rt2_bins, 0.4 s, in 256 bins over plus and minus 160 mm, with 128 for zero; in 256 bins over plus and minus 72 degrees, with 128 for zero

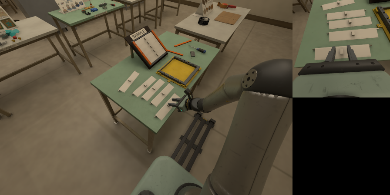R 430 340 70, 0 79 -62, 100 0 0, 36. Base. Camera -11 197 712, 45 38 -81, 64 -77 0

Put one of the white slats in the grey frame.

0 130 127 126 128 128 128 171 128 128 128
